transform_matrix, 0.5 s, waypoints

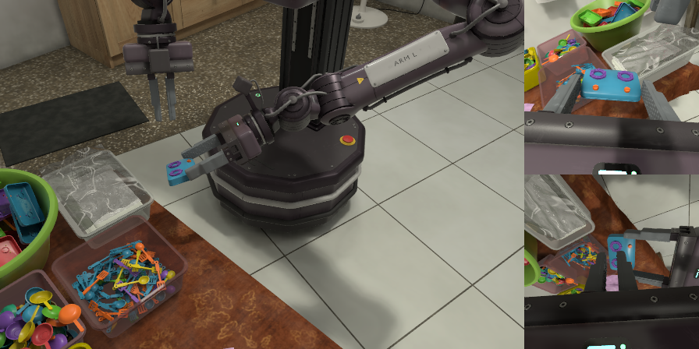R 515 126 210, 24 27 -93, -83 56 -5, 13. L 526 199 142, 84 -42 -33, -52 -79 -32, 77. Camera 873 673 647, -55 -48 -68, -67 74 2
right matrix: -0.504 -0.829 0.241 0.515 -0.785 0.556 0.272 0.126 -0.360 -0.052 -0.932 0.210; gripper: 0.013
left matrix: 0.127 -0.523 0.843 0.526 -0.445 -0.790 -0.423 0.199 0.887 -0.321 -0.333 0.142; gripper: 0.077

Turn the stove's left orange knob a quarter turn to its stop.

right matrix: -0.664 -0.706 0.245 0.527 -0.652 0.708 0.271 0.142 -0.365 0.020 -0.931 0.193
left matrix: 0.115 -0.561 0.820 0.523 -0.500 -0.746 -0.440 0.135 0.859 -0.359 -0.366 0.143; gripper: 0.067
